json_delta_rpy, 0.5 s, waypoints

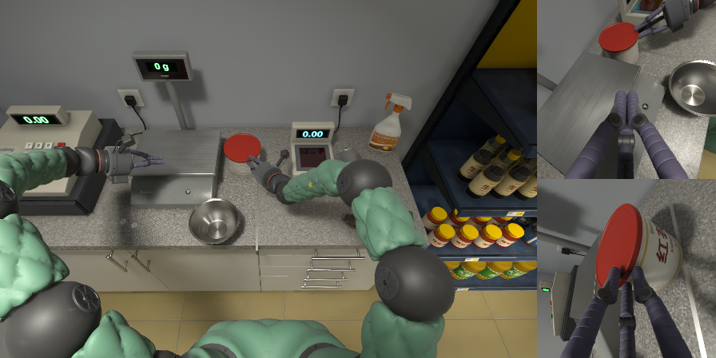R 715 57 977, 80 50 -34, 31 -82 -47, 18. L 607 339 1111, 45 -72 -53, -74 -63 22, 2. Camera 50 2 1782, 59 0 -81, -1 -100 0

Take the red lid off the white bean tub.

{"right": {"position": {"x": -6.5, "y": -3.5, "z": 41.4}, "rotation": {"roll": 1.7, "pitch": -2.9, "yaw": 3.1}, "grip": 0.00}, "left": {"position": {"x": 0.2, "y": -0.4, "z": 0.2}, "rotation": {"roll": 0.1, "pitch": 0.0, "yaw": -0.3}, "grip": 0.00}}
